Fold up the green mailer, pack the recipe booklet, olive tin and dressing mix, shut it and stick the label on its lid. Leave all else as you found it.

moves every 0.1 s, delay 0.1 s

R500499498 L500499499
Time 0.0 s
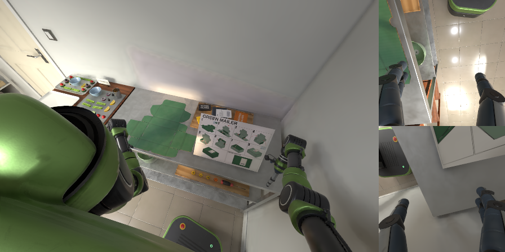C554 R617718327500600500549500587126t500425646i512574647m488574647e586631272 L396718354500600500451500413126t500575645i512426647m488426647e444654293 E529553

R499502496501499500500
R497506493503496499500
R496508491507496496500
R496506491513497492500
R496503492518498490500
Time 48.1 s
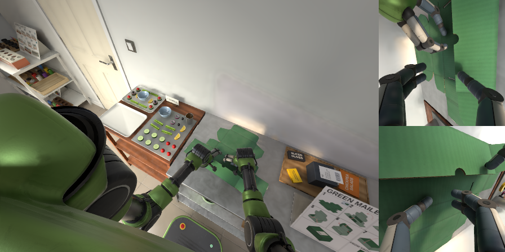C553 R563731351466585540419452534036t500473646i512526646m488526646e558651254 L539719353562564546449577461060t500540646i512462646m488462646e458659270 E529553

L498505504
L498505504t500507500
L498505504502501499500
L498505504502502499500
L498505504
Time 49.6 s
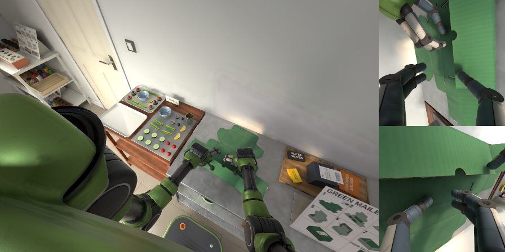C553 R563731351466585540419452534036t500473646i512526646m488526646e558651254 L537719354564564544448577463060t500539646i512462646m488462646e458659270 E529553

Rt500480502 L499504504502502500500
L499505504
L499505504
L498505504t500506500
hold
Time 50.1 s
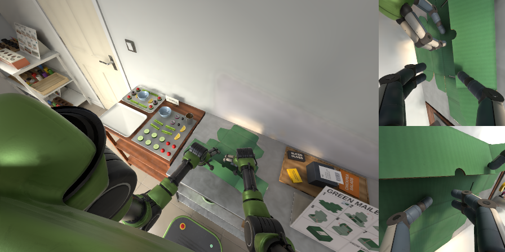C553 R563731351466585540419452534036t500473645i512526646m488526646e558651254 L536719355564564543448577464060t500539646i512462646m488462646e458659270 E529553

L498504504501501499500
L499504504501502499500t500506501
L499504504
L499504504
L498504504502501500500
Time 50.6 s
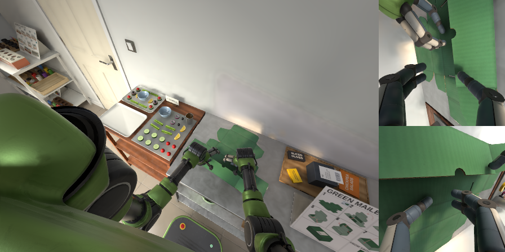C553 R563731351466585540419452534036t500473645i512526646m488526646e558651254 L536719355565563542448577464060t500539645i512462646m488462646e458659270 E529553

hold
Rt500480503 L498504504
L499504504
hold
hold
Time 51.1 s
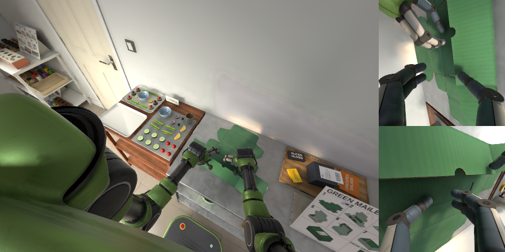C553 R563731351466585540419452534036t500473645i512526646m488526646e558651254 L535719355565563542447577465060t500539645i512462646m488462646e458659270 E529553

L500504504501501499500
L499504504
L499504504502502500500
L499504504502502500500
L499504504
L499504504
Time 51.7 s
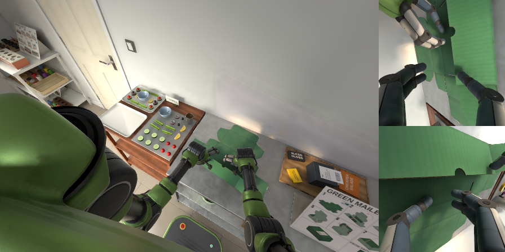C553 R563731351466585540419452534036t500473645i512526646m488526646e558651254 L535719356566563541447577466060t500539645i512462646m488462646e458659270 E529553

L499504504
L499504504502501499500
L499504504502502499500
L498504504
hold
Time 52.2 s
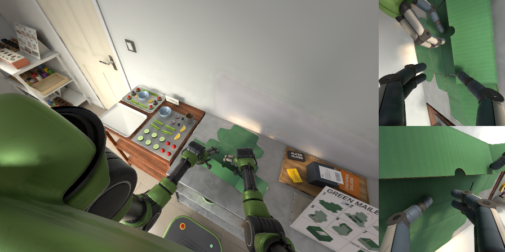C553 R563731351466585540419452534036t500473645i512526646m488526646e558651254 L535719356567563540447578467060t500539645i512462646m488462646e458659270 E529553

L499504504501501500500
L499504504
L498504504501502500500t500507501
L496502501502504499500
L494499497502507499500
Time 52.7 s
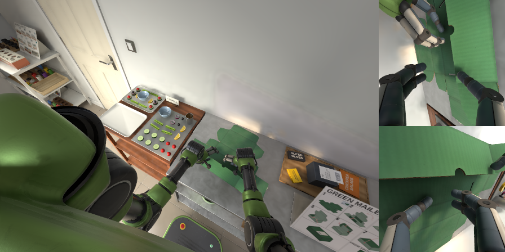C553 R563731351466585540419452534036t500473645i512526646m488526646e558651254 L534719356567563539446578467059t500539646i512462646m488462646e458659270 E529553

L488494488502513498500
L482491480502519498500t500506500
L477491474501523497500t500504500
L475495472501524497500t500501499
L469503478501523497500t500499499
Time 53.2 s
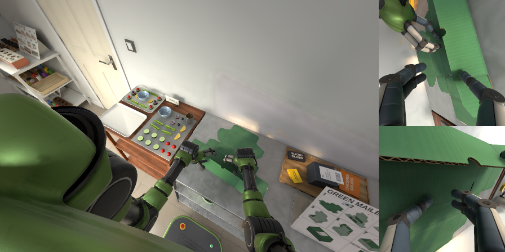C553 R563731350466585539419452534035t500473645i512526646m488526646e558651253 L528716349576560525443580481065t500545646i512462646m488462646e455659263 E529553

L463511488501521496500t500497499
Rt500479503 L454519502501519494500t500496500
L451523513501518493500t500496500
L462518513501513495500
L479510509t500498500
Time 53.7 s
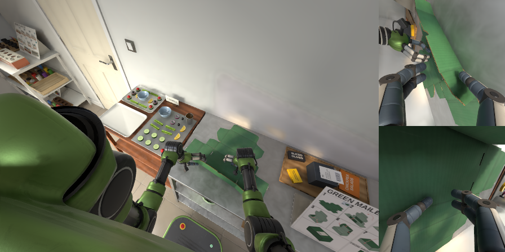C553 R563731351466585539419452534036t500473645i512526646m488526646e558651253 L512721347584554502446584499061t500541645i512462646m488462646e457659265 E529553

hold
hold
hold
hold
hold
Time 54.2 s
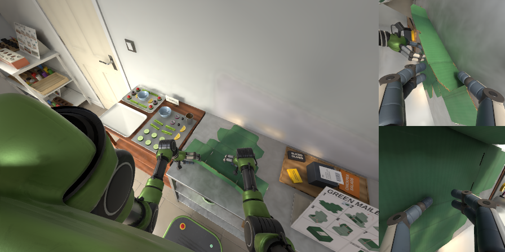C553 R563731351466585539419452534035t500473645i512526646m488526646e558651253 L508723348585553499447585501060t500539645i512462646m488462646e457659266 E529553

L500500499
hold
hold
hold
L506499513500507501500
L513499525500514502500
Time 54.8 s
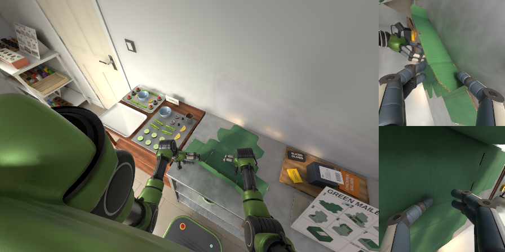C553 R563731351466585539419452534036t500473645i512526646m488526646e558651253 L509723348585553498447585502060t500539645i512462646m488462646e457659267 E529553

Rt500478502 L520499533500520503500
L524500530500522504500
L528499523501523504500
L531499516501524504500
L534499508502524504500
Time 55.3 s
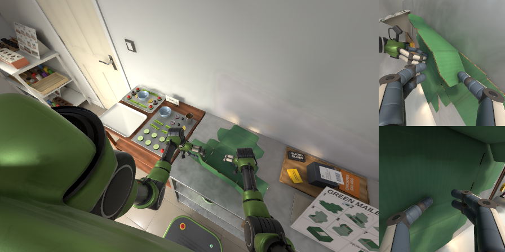C554 R563731350466586539419452534036t500473645i512526646m488526646e559651252 L518723359578557473446582519060t500539645i512462646m488462646e463656289 E529553

Rt500479503 L536500501502524504500
L537500492502522504500
L536501484502519503500
L534501474501515502500
L529502465501512501500
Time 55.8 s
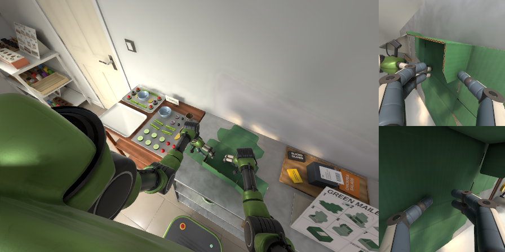C554 R563731350466586539419452534036t500473645i512526646m488526646e558651252 L532723355563562453450579536060t500539645i512462646m488462646e471653299 E529553

L520502459500511500500
L510502457500510500500
L502501464500508499500
Rt500478503 L498501473500506500500
Lt500499500
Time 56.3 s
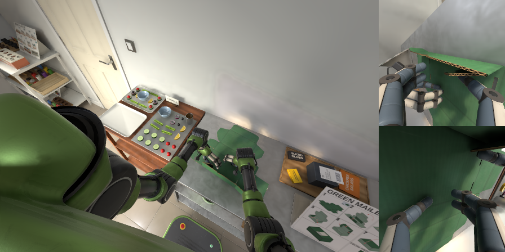C554 R563731350466585539419452534036t500473645i512526646m488526646e558651253 L537724339556562445456578544060t500539645i512462646m488462646e471655290 E529553

L499501493
hold
L500500499
hold
L500499503
L501499518500496500500
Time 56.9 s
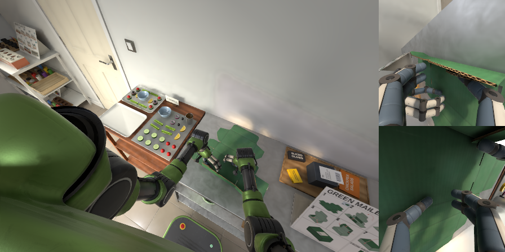C554 R563731350466585539419452534036t500473645i512526646m488526646e558651253 L537724338555562445456578544060t500539645i512462646m488462646e470656289 E529553

L501498535500491500500
Rt500479503 L493498547500488500500
L483498550500488499500
L473498549503489499500
L470497548507491499500t500501500
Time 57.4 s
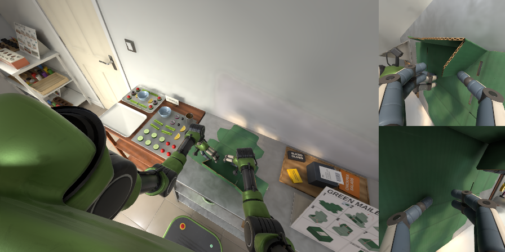C554 R563731350466585539419452534035t500473645i512526646m488526646e558651252 L533723355563562453451579537059t500539645i512462646m488462646e471653299 E529553

L474495551513496500500
L483495557518499501500
L499500561518497503500
L512507562516492505500
L520514554512489505500
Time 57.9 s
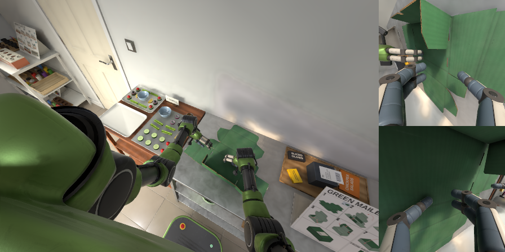C554 R563731350466585539419452534036t500473645i512526646m488526646e558651252 L528723379564571471447569549060t500539645i512462646m488462646e472649308 E529553

L522518543509489505500
L517519525505492503500
L512516510
L508510499
L508504495
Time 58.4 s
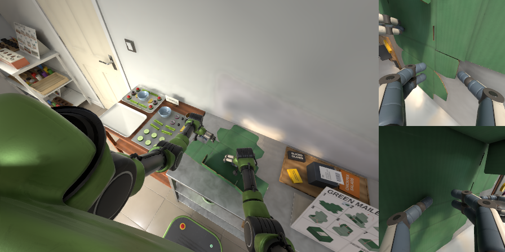C554 R563731350466585539419452534036t500473645i512526646m488526646e558651252 L534729390564575483439563549060t500539645i512462646m488462646e478642318 E529553

L510501492
L512501490
hold
L506501495
hold
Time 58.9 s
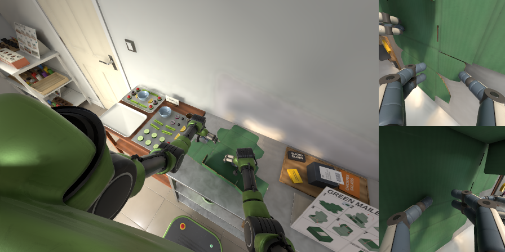C554 R563731350466586539419452534036t500473646i512526646m488526646e559651252 L537729388563576484439562549063t500542645i512462646m488462646e480643316 E529553

Rt500479503 Lt500497500
Lt500496500
Lt500495501
L503500496
L503497495t500494501
L504492494t500493500
L505486494t500491500
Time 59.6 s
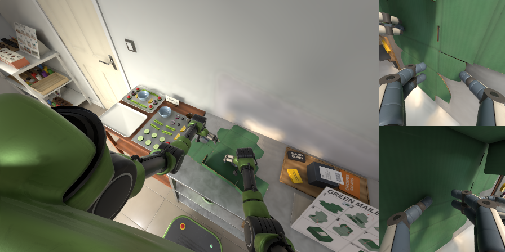C554 R563731350466586539419452534036t500473646i512526646m488526646e559651252 L537728387563576484438562549065t500544646i512462646m488462646e479644314 E529553

L507481492
L510477490t500488499
L515476487t500487499
L520476483t500486499
L525479479t500486499
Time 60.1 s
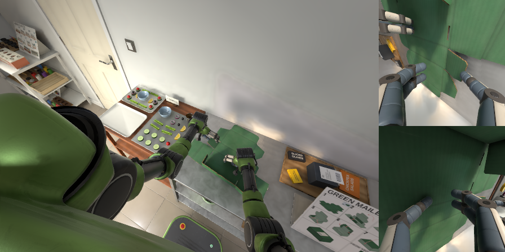C554 R564731350466586539419452534036t500473646i512526646m488526646e559651252 L540719386563576485438561550064t500543646i512462646m488462646e479647309 E529553

L531484474t500487499
L534494472
L535504472t500499501
L534514475t500504501
L533524479t500507501
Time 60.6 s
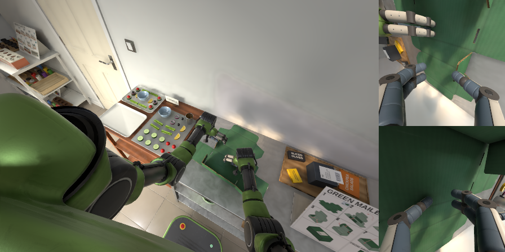C553 R563731350466585539419452534035t500474646i512526646m488526646e558651253 L551715377563576484439562549048t500527644i512462646m488462646e481648305 E529553

L530531483t500510502
Rt500478502 L524535487t500513502
L518529491t500510501
L510521493t500507500
L506512496t500506500
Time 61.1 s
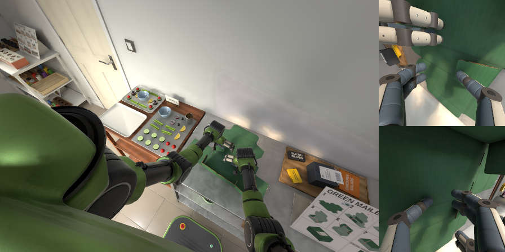C554 R563731350466585539419452534035t500474645i512526646m488526646e558651252 L562726370564575483439563549059t500539646i512462646m488462646e487645307 E529553

L502507497
hold
hold
L499500498t500506501
L493489501t500507501
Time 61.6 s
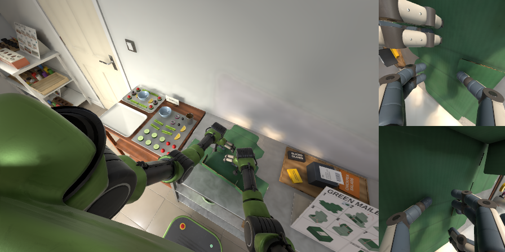C553 R563731351466585539419452534036t500472645i512526646m488526646e559651253 L563727371563576484439562549059t500538645i512462646m488462646e488645308 E529553

L483479506
L471470514
L461473519
L454484523t500499500
L449495524501500501500t500496500
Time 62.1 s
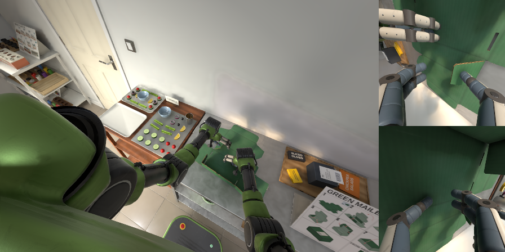C554 R563731350466585539419452534035t500473645i512526646m488526646e558651252 L551718376564575483439563549065t500544646i512462646m488462646e481648305 E529553

Rt500478503 L442503522502499504500
L437505519504499507500
L434505517505498509500t500498499
L433508513506498511500
L433514510506497511500t500499500
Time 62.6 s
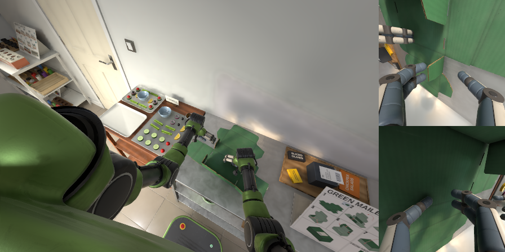C554 R563731350466585539419452534036t500473645i512526646m488526646e558651252 L525720384557581488433554551060t500539645i512462646m488462646e472651303 E529553

L438521506506497511500
L446526503505497510500
Rt500478503 L462526501504498508500
L479523499502499504500
L495516497500500500500
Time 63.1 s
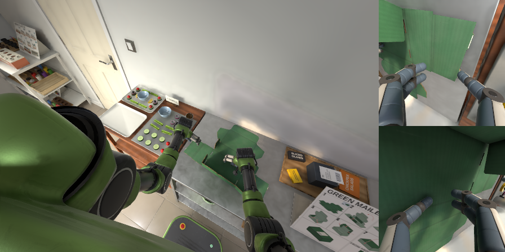C554 R563731350466585539419452534036t500473645i512526646m488526646e558651252 L505729385547588495425542551060t500539646i512462646m488462646e467653299 E529553

L504508495499501497500
L509502493498501497500
L511500491
L510500491
hold
